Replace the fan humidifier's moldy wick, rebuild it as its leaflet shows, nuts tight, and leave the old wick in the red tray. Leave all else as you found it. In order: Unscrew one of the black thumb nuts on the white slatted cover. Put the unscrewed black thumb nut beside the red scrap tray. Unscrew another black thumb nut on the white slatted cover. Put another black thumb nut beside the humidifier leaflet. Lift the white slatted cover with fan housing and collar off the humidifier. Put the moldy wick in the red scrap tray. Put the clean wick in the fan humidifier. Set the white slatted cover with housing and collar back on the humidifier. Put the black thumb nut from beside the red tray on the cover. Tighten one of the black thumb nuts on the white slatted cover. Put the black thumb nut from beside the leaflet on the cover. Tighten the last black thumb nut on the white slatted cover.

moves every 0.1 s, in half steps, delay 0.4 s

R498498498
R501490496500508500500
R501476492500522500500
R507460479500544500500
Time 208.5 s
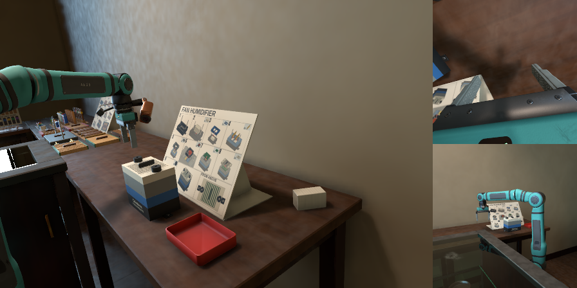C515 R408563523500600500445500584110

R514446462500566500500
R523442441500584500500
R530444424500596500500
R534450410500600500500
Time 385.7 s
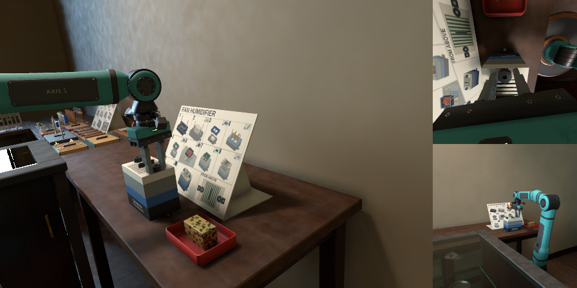C515 R452562440501600500443500418035

R500498500500502500500
R500498500500544500500
R500498500500588500500
R500498500500624500500
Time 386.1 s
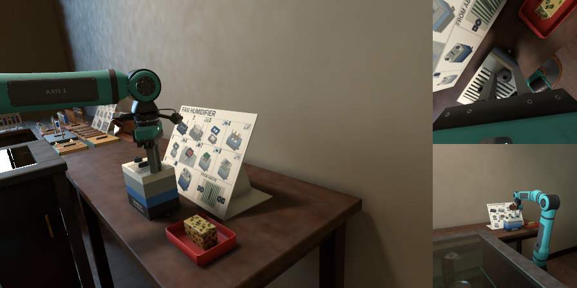C515 R452562440501600501498501400035

R500498500500638500500
R500498500500640500500
R498498498500642500500
R498498498500642500500
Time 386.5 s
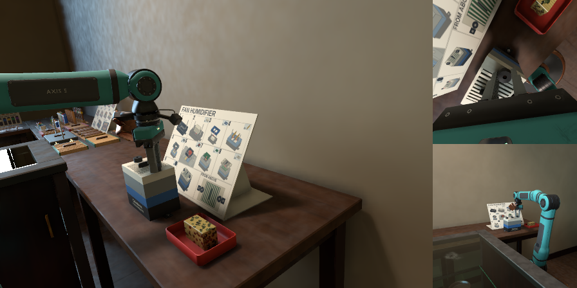C515 R452562440500600500490500400026

R498498498500642500500
R498498498500640500500
R498498498500640500500
R498498498500640500500
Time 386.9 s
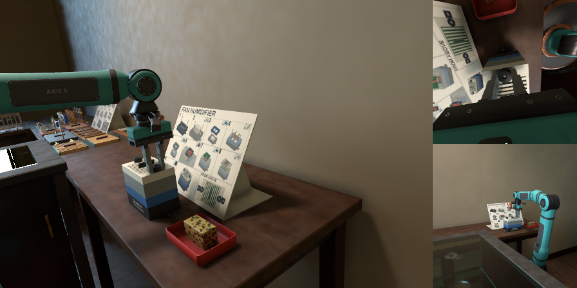C515 R452562440500600500417500444026

R498498498500640502500
R498498500500640502500
R498498500500640502500
R498498500500640502500
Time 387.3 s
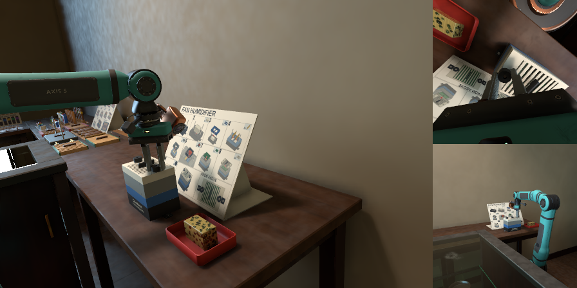C515 R452562440500600501403500523026

R498498500500640500500
R498498500500640500500
R498498500500640500500
R498498500500640500500
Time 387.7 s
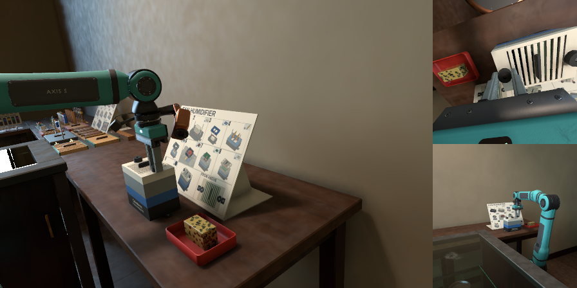C515 R452562440500600500442500581026

R498498500500640500500
R498498500500640500500
R498498500500640500500
R498498500500640500500
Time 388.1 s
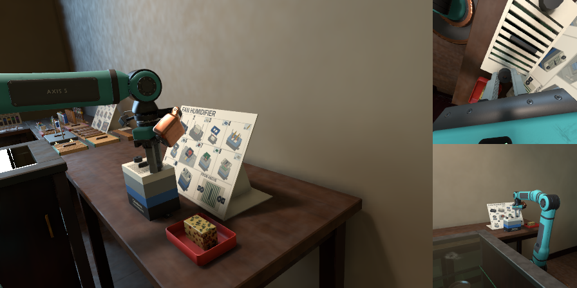C515 R452562440500600500530500595026

R498498500500640500500
R498498500500640500500
R498498502500632500500
R498498502500594500500
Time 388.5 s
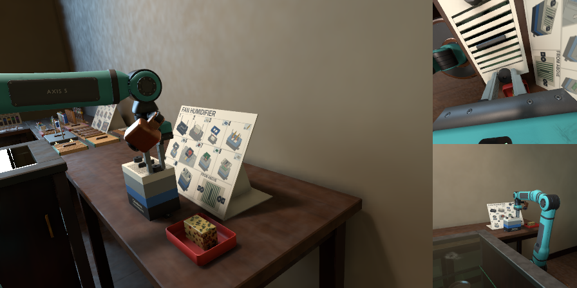C515 R452562440500600500590500543026

hold
hold
R498498500500504498500
hold
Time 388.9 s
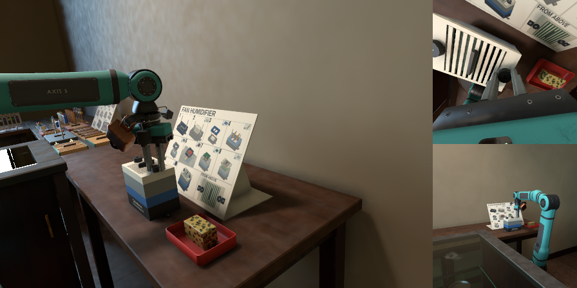C515 R452562440500600500594500465026

hold
hold
R500498500500454498510
R500498500500408498509
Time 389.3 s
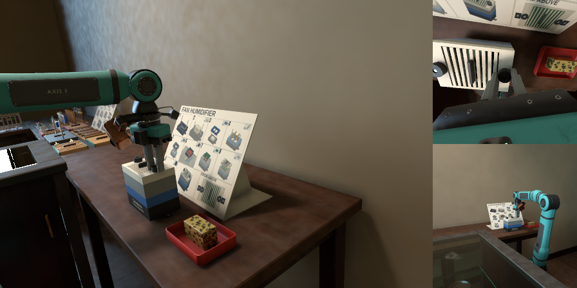C515 R452562440500600500584500445026

R498498500500372500500
R498498500500362500500
R498498500500362500500
R498498500500360500500
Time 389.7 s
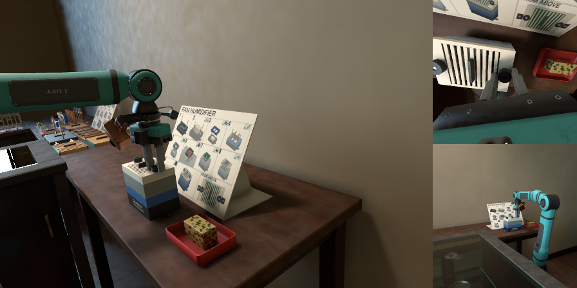C515 R452562440500600500589500455036

R498498500500360498500
R498498500500360498500
R498498498500360500500
R498498498500362500500
